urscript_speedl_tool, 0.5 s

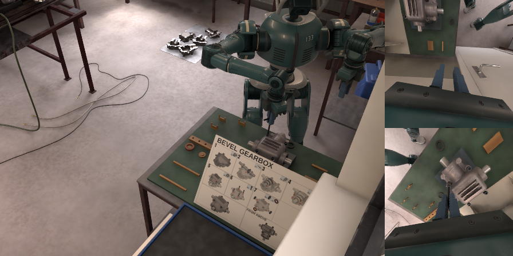R 306 1070 1157, -2 100 0, 40 1 -92, 5. L 551 898 1123, 0 100 0, 71 0 70, 22. Base. Camera 2157, -1 69 72, 100 1 0

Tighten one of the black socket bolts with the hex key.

speedl(in_tool([0.000, 0.000, 0.012, 0.00, 0.00, 0.00]), a=5) # right
rq_move(255) # right
speedl(in_tool([0.000, 0.000, 0.000, 0.00, 0.00, 0.00]), a=5) # left
rq_move(204) # left
set_base([0.000, 0.000, 0.000])
